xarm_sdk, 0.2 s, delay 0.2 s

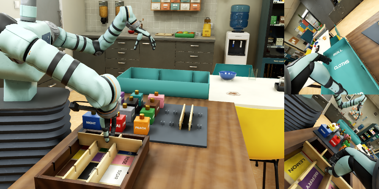R 360 -492 68, -4 2 -100, 32 95 1, 1, tips 13 31 104, 20 45 106, 5 45 105. L 565 242 240, 0 0 -100, -100 0 0, 81, tips 13 10 103, 18 -89 104, 3 -90 105. Base. Camera 357 -1286 438, 12 95 -28, 99 -12 1
right.set_servo_cartesian([360.1, -491.6, 67.6, 179.6, -2.5, 161.3])
right.set_gripper_position(13)
right.move_thumb(13.1, 31.2, 104.3)
right.move_index(19.7, 45.0, 105.5)
right.move_middle(4.8, 45.1, 104.9)
left.set_servo_cartesian([564.9, 241.8, 240.4, 179.9, 0.1, -90.0])
left.set_gripper_position(850)
left.move_thumb(12.8, 10.3, 103.3)
left.move_index(17.8, -89.0, 104.3)
left.move_middle(3.5, -89.5, 105.3)
base.move(0.0, 0.0, 0.0)

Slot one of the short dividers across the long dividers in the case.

right.set_servo_cartesian([361.2, -491.7, 59.8, 179.6, -2.3, 161.4])
right.set_gripper_position(2)
right.move_thumb(15.4, 44.2, 99.9)
right.move_index(17.9, 37.0, 102.4)
right.move_middle(4.5, 40.0, 102.3)
base.move(0.1, 0.1, 0.0)
